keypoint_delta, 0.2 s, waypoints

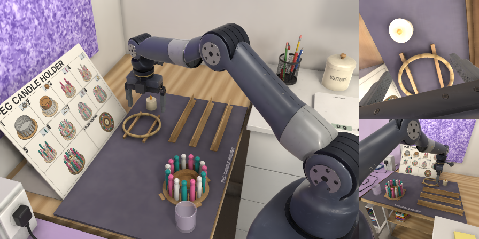R -119 700 1008, 0 100 1, 95 0 -30, 110. Base. Camera 1567, 0 60 80, 100 1 0

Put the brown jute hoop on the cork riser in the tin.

R500501500500499500500500501 B500500500
